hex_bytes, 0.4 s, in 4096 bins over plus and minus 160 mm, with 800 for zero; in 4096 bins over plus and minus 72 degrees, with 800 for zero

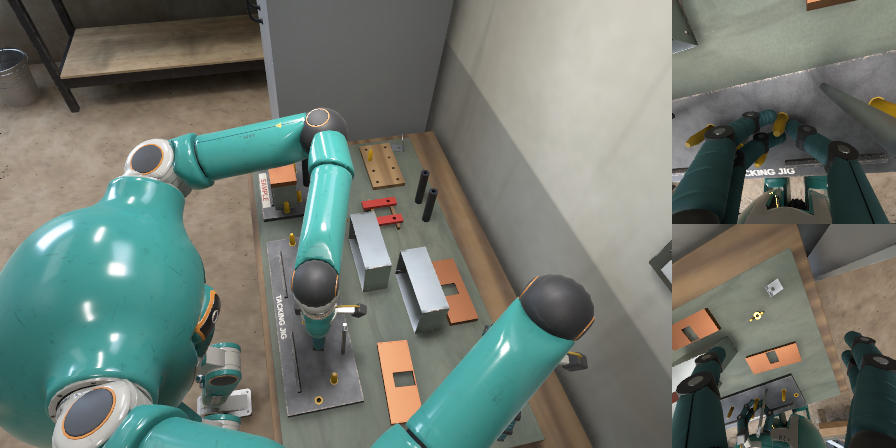R 241 657 218, 0 100 0, -17 0 -99, 126, tips 0 -75 146, 12 74 147, -12 74 147. L -19 811 365, 2 99 13, -7 13 -99, 4, tips 0 10 146, 12 -16 148, -12 -5 144. Base. Camera 854, 1 79 61, 100 -1 0

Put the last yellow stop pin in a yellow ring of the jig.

80080080080080080000080080080080080080080080080080B79B5E28027FD7F2D038008898008007C77F6800751824800800800
